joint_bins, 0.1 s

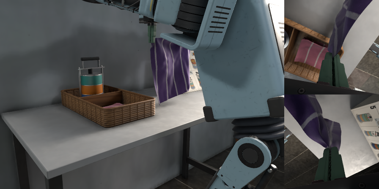R joints 133 41 -88 115 116 -104 10, 375 -182 352, -4 -9 -99, 91 -40 0, 2. L joints 126 28 -85 114 109 -96 9, 376 80 316, 1 1 -100, -98 -20 -1, 2. Torso joints 469. Base. Camera -379 793 304, 74 -64 -22, -66 -76 0

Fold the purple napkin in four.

125 130 129 136 126 129 115 0 134 122 126 128 134 121 124 0 128 128 128 128
